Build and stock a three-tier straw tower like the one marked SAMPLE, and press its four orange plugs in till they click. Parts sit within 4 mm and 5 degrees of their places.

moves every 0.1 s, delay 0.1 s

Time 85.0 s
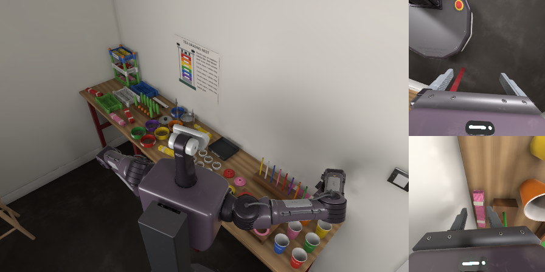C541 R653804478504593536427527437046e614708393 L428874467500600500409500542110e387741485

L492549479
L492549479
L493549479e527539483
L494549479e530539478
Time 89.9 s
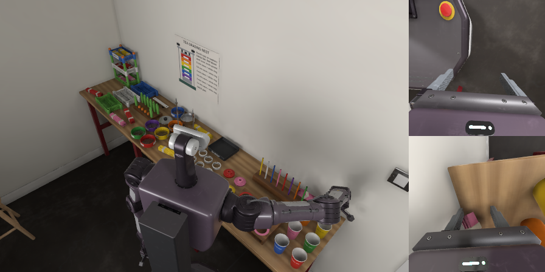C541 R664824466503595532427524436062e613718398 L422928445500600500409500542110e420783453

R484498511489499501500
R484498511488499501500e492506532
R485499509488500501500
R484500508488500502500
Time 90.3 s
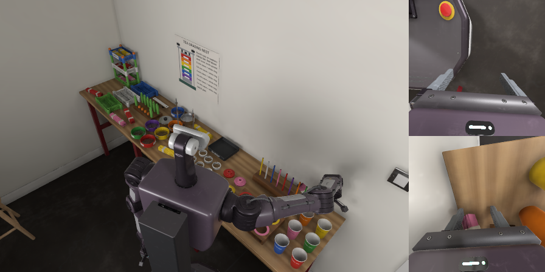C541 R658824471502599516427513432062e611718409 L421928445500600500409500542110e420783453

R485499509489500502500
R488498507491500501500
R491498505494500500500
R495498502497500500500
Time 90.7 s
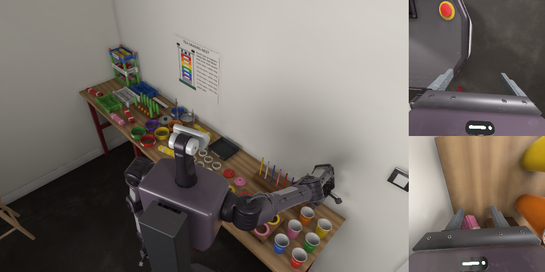C541 R653824475500600502427501431062e606721423 L422928445500600500409500542110e420783453

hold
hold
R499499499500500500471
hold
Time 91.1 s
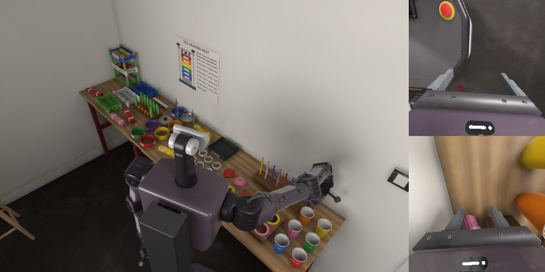C541 R653824475500600500427500432062e604721426 L422928445500600500409500542110e420783453

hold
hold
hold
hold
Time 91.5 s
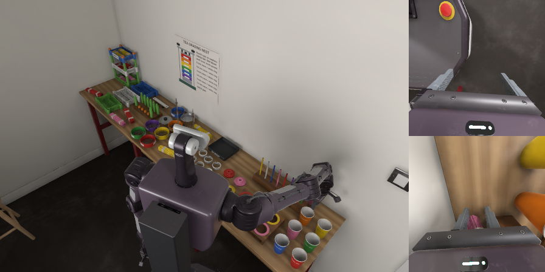C541 R653824475500600500427500431033e604721426 L422928445500600500409500542110e420783453

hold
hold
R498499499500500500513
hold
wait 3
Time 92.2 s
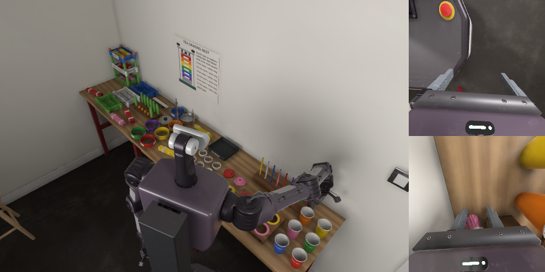C541 R652824475500600500427499431046e604721426 L422928445500600500409500542110e420783453

hold
R499494499
R499486499
R498477499501500500500e505491491
R497471499502500501500
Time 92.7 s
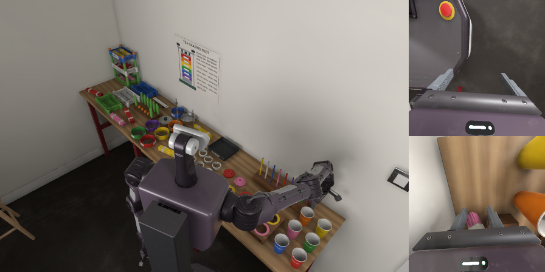C541 R652821475500600500427500431046e605720425 L422928445500600500409500542110e420783453

R497467498503500502500
R496466498504500503500
R496471499504500504500
R497479499
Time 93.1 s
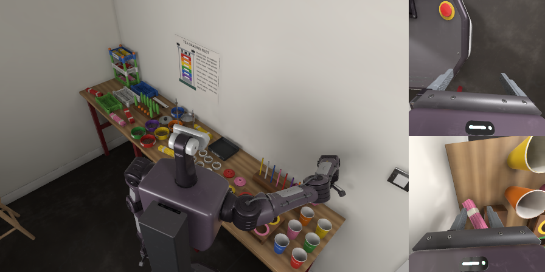C541 R652807475496600505427501432046e609713417 L422928445500600500409500542110e420783453

R497488499501500501500
hold
hold
hold
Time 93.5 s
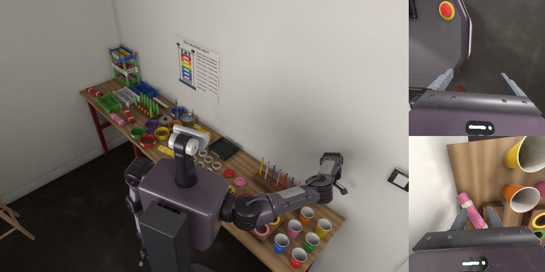C541 R651803475495600507427500432046e610710414 L422928445500600500409500542110e420783453

hold
hold
hold
R500507503502498497508
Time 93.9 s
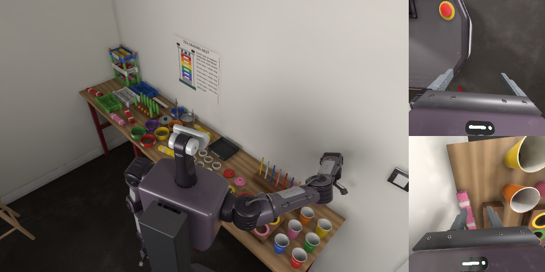C541 R651803474494600506427500432046e610710414 L422928445500600500409500542110e420783453

R502516507504496493500
R504524511506494489500
R505528514507493486500
R503527512506494488500
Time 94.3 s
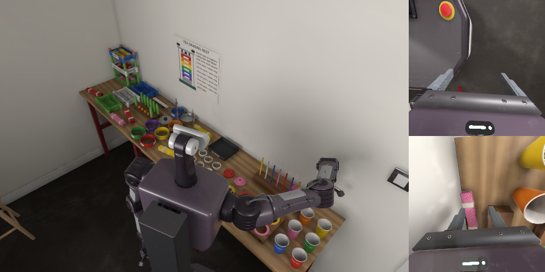C541 R653811478506599513433513427054e611713412 L422928445500600500409500542110e420783453

R502524508504496492500
R501518503502498496500
R499512500501500498500
R499508500
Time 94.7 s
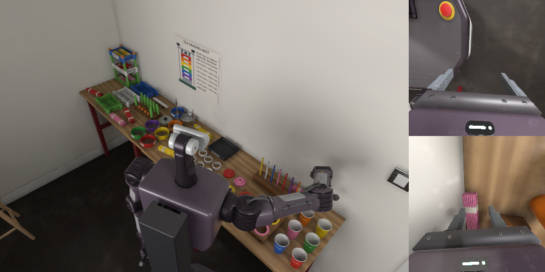C541 R654821481515597518438523425054e611718411 L422928445500600500409500542110e420783453

R499506499
R498503499
hold
hold
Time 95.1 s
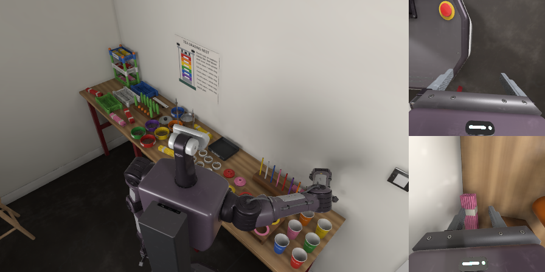C541 R654824481515597519438524425054e611719411 L421928445500600500409500542110e420783453

hold
R501501495
R503501489500501500500
R504501484
R505501483499502501500
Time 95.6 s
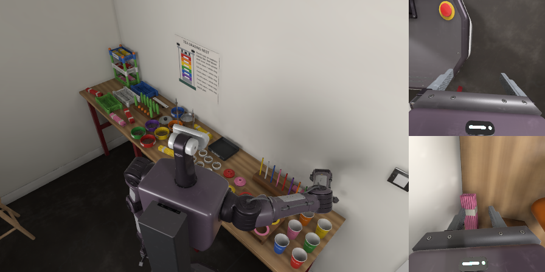C541 R655824480516597519438525426054e611719409 L421928445500600500409500541110e420783453

R505501483e501497495
R505501483499502500500
R505501482
R505501481500502500500
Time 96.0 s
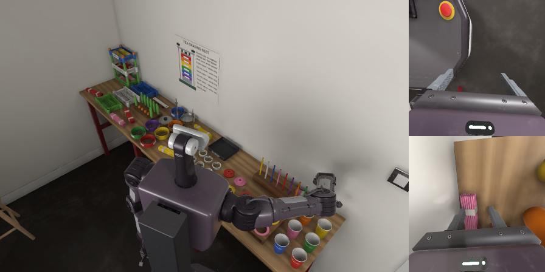C541 R657824473516597519436525427054e612718405 L421928445500600500409500542110e420783453

R505501481500502501500
R505501482499502501500
R504501485
R502500488499501500500
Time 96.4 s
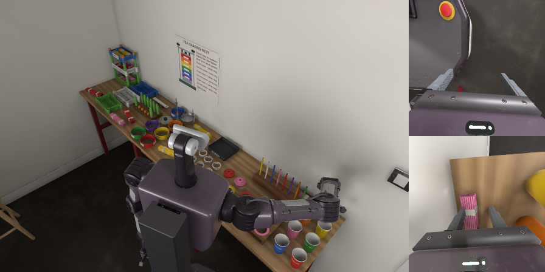C541 R660824466516597519434525429054e613717399 L422928445500600500409500542110e420783453

R501496491
R499490496
R496482503498501502500
R493478507497501503492
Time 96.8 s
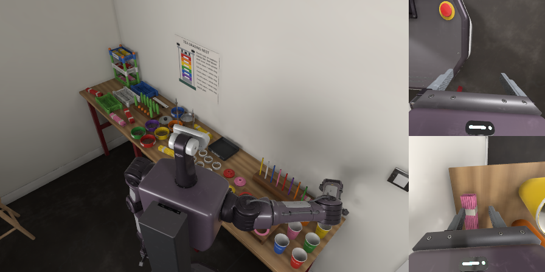C541 R661822463516597518434524429054e614716396 L422928445500600500409500542110e420783453

R488473514495501505500
R485472517493502507500
R485475517493502506500
R488481513494501505500
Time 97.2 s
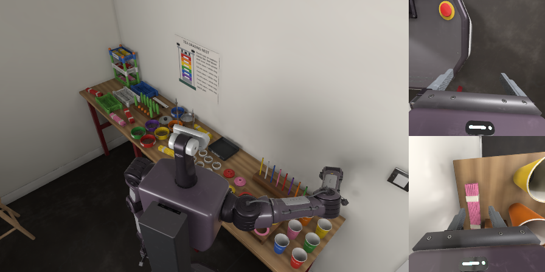C541 R657811468509599511431514429052e613713403 L422928445500600500409500542110e420783453

R491487508496501504500
R494491504498501502500
R497495501
hold
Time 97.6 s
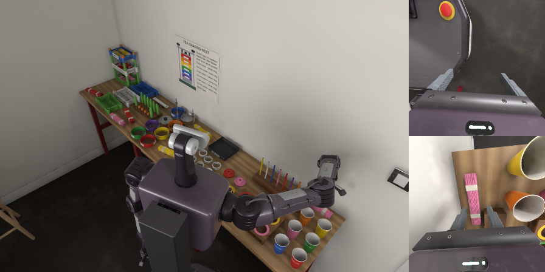C541 R653806473504600504429506430046e611711411 L422928445500600500409500542110e420783453

hold
R499507501499500501516
R499515503498500502500
R499525504498501502500
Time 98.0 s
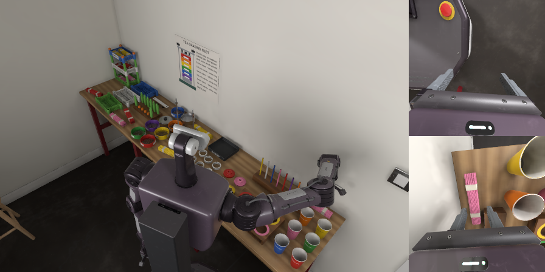C541 R653806473503600503429505430046e610712413 L422928445500600500409500542110e420783453

R499531505498501502500
R499530503498501502500
R499524501e487518520
R499517499
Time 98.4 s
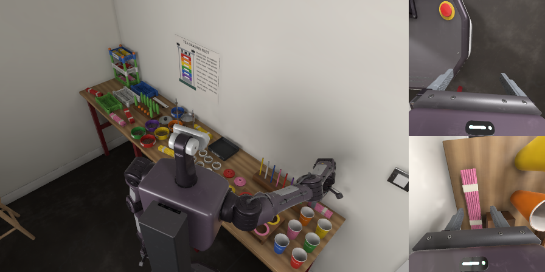C541 R653819475499600500428499431062e605721425 L422928445500600500409500541110e420783453

R498510498
hold
hold
hold
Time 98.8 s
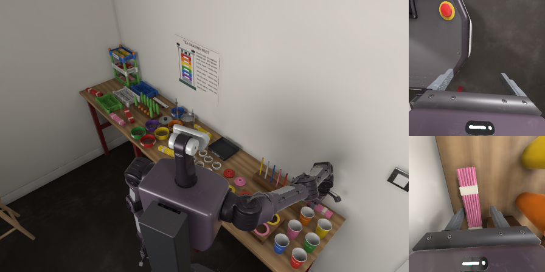C541 R653825475499600500428499431062e603724427 L422928445500600500409500542110e419783453

R499499500500500500471
hold
R498499499
hold
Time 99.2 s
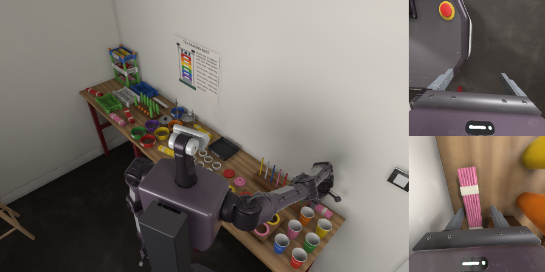C541 R653825475499600500428499431062e603724428 L422928445500600500409500542110e419783453

hold
hold
hold
hold
R499490499
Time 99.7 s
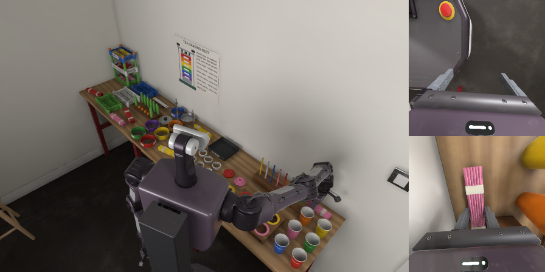C541 R653825475499600500428499431035e603724427 L422928445500600500409500542110e419783453

R498480499
R498468498
R498460498
R498452499
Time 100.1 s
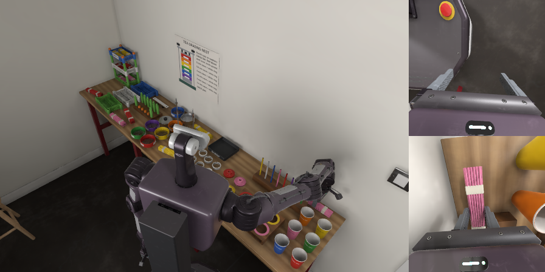C541 R653817475499600500428499431035e606719424 L422928445500600500409500542110e419783453

R498447499
R498444499
R496444499
R490445499e499471493
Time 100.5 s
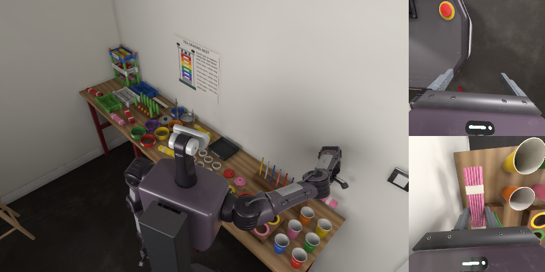C541 R653795475500600500428500431035e608707419 L422928445500600500409500542110e420783453

R483448499500501500500e498466489
R471455498500502500500e499469482
R460464497500503500500e500476479
R451475497499504500500e500482479
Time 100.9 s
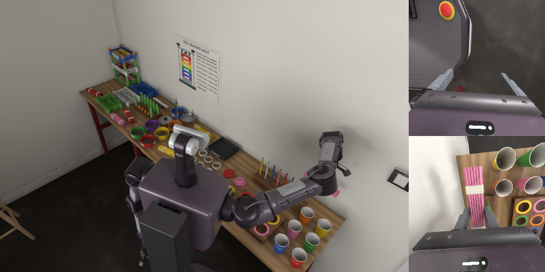C541 R646773475500600500427500432035e609693412 L422928445500600500409500542110e420783453

R446485498500504500500e500487482
R445494498500504500500e499489486
R444501497500505500500e499493491
R443505498500505501500e499496495
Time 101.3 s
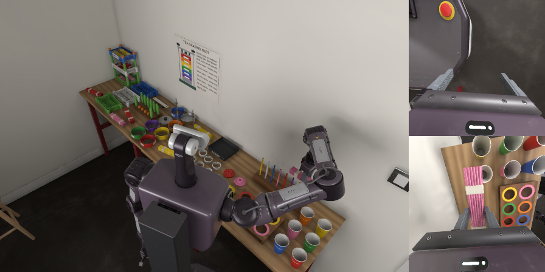C541 R624766474501600500423500436035e609687402 L422928445500600500409500541110e420783453

R444508498500504501500
R445511498500504501500
R446514498500504501500
R446515498500504501500
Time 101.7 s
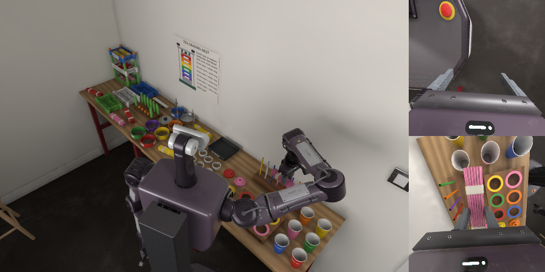C541 R600769472500600500419500442035e609686401 L422928445500600500409500542110e419783453

R447516498500504500500e497499518
R447518498500504500500e495499523
R448519498500504501500e494501525
R449519498501504501500e492503528
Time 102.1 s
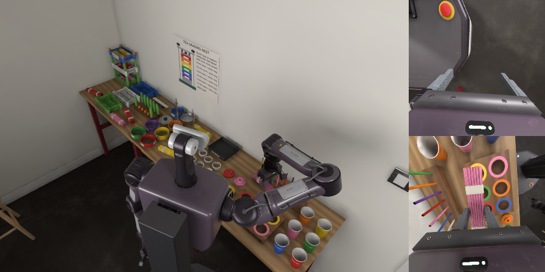C541 R577777471501600500415500447035e608687408 L421928445500600500409500542110e420783453

R453519498501504500500
R460517497500503500500
R468514498500502501500
R478509498
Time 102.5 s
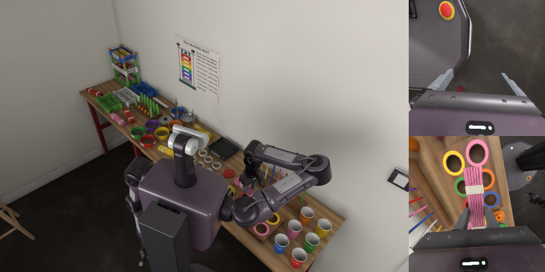C541 R557785470501600500412501452035e603688421 L421928445500600500409500542110e420783453

R487505499500501501500
R495502499
hold
hold
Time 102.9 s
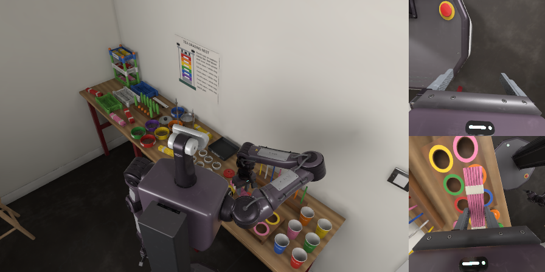C541 R550788470500600499412500453035e601690426 L421928445500600500409500542110e420783453

hold
hold
R501499499
hold
R501500499
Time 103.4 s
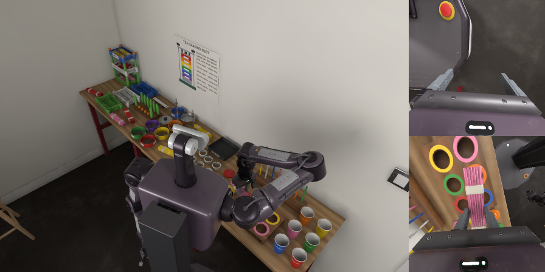C541 R550788470500600500412499453035e602690425 L421928445500600500409500542110e420783453

hold
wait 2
B501502500
B502505501
B504509501
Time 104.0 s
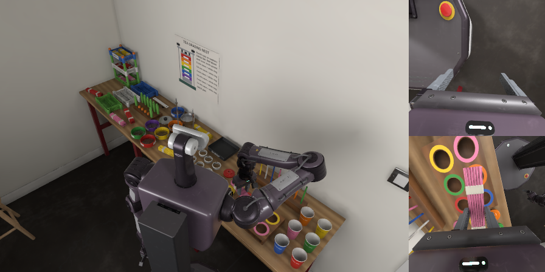C541 R550788470500600500412499453035e601690426 L421928445500600500409500541110e419783453

B506513501
B508517502
B510520503
B511523503
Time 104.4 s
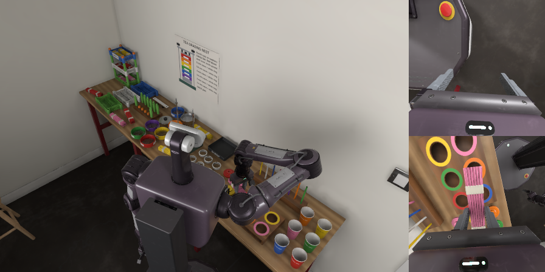C541 R546788475499600500412499453035e598690430 L417928449500600500409500541110e415783457

B512527503
B514530503
B516533504
B517537504
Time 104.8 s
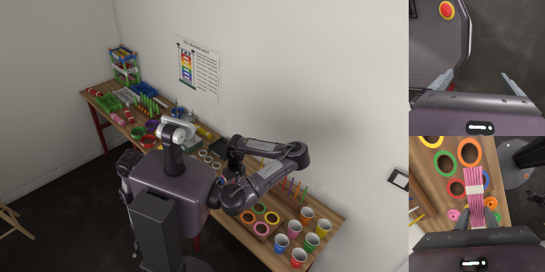C541 R537788485500600500412499452035e589690441 L409928458500600500408500540110e407783466

B518540505
B520543505
B521545505
B522548505
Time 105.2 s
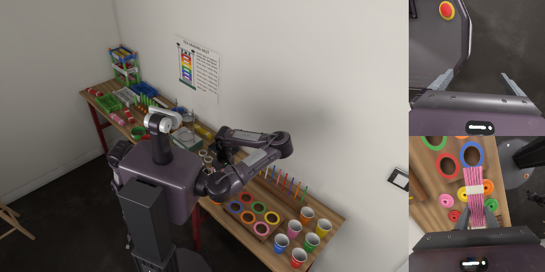C541 R524788501500600500413499451035e576690457 L395928472500600500408500539110e393783480

B523550506
B524553507
B526556507
B527558506
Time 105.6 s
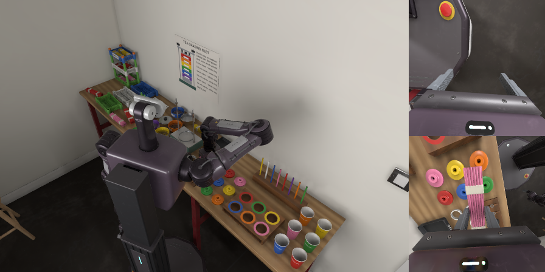C541 R506788520500600500414499449035e559690477 L378928489500600500407500537110e376783496

B527559506
B528561507
B529563508
B530564508
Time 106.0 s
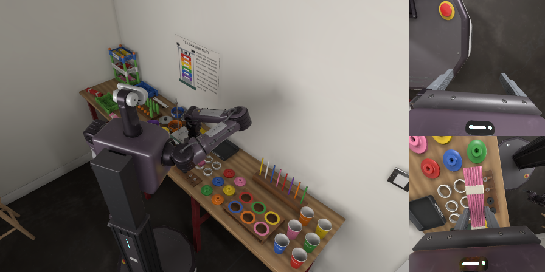C541 R484788542500600499415499447035e538690501 L357928508500600500406500535110e355783516

B530565508
B530566507
B531567507
B531568508
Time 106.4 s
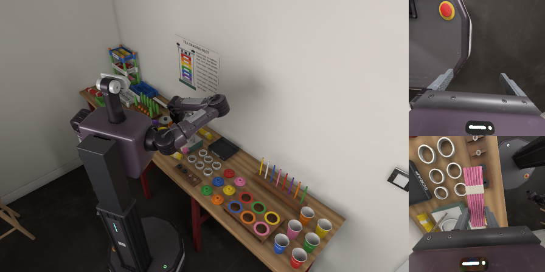C541 R460788566500600499416499445035e515690526 L334928529500600500406500533110e332783537

B531568508
B531568508
B532568508
B531568508
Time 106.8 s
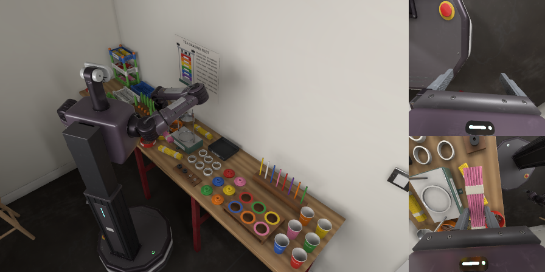C541 R435788590500600499418499443035e491690551 L309928551500600500405500531110e307783558

B531568508
B531567508
B531566508
B530565507
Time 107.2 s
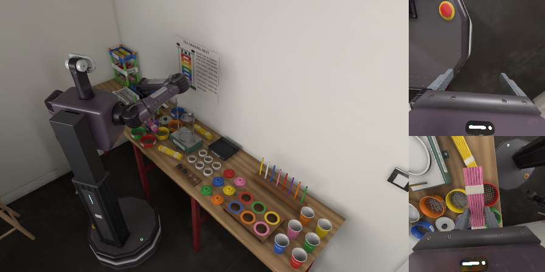C541 R408788614500600499419499441035e465690577 L284928571500600500404500529110e281783579

B529564507
B528563507
B528561507
B528559507
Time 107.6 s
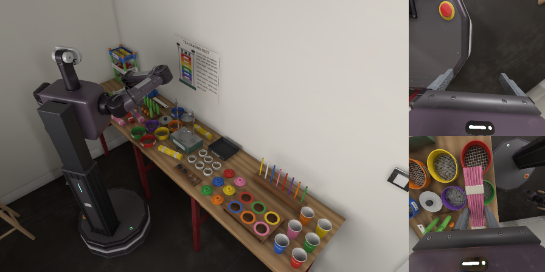C541 R383788636500600499420499440035e441690600 L260928590500600500404500526110e257783598

B527558507
B525555507
B524553506
B524551506
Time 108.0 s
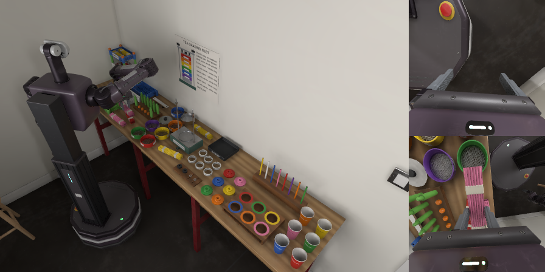C541 R360788655500600499422499438035e418690620 L237928607500600500403500524110e234783614

B523548505
B521545505
B519542505
R501499498501500500500 B518540505
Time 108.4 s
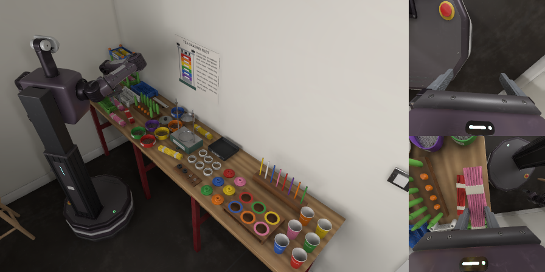C541 R340788671500600499423500437035e399690637 L218928620500600500403500523110e215783628

B517537504
B516534504
B514530504
B512526503
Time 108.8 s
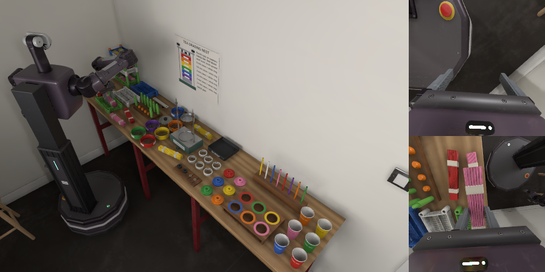C541 R324788682500600500424500436035e384690649 L204928631500600500402500521110e200783638

B511523502
B509520502
B507516502
B506512502
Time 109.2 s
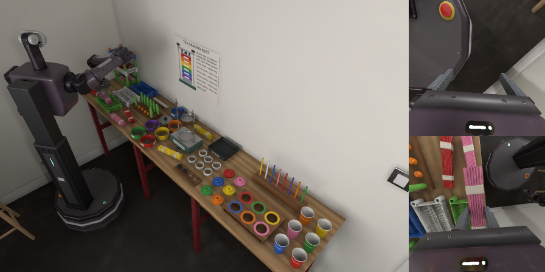C541 R314788690500600500424500435035e374690657 L194928637500600500402500521110e191783644

B504509501
B502505501
hold
hold
